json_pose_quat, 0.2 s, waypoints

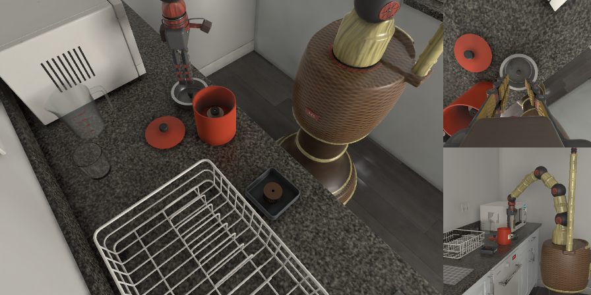R 535 -288 1030, -1 1 -100, -69 -72 0, 40. Base. Camera 888 324 1666, -33 -43 -84, -75 66 -4
{"arm": {"position": [0.535, -0.288, 1.030], "rotation": [0.004, -0.928, 0.371, 0.006], "gripper": 0.040}, "base": [0.000, 0.000, 0.000]}

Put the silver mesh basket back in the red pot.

{"arm": {"position": [0.533, -0.293, 0.998], "rotation": [0.000, -0.985, 0.174, 0.005]}}
